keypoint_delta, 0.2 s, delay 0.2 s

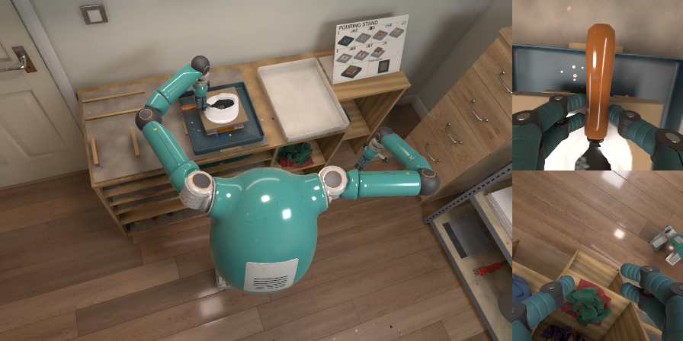R 682 1436 818, -1 100 1, -62 0 -78, 48, tips 0 -33 145, 12 32 146, -12 32 146. L -85 1331 997, -4 100 -5, -35 4 94, 20, tips 0 18 145, 12 -19 146, -12 -19 146. Base. Camera 1476, 11 88 46, 99 -13 0

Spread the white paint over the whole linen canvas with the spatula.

R500500500497500497503500504t500500500i500500500m500500500 L474500506505500486495501513t500477490i500518493m500519492 B500500500
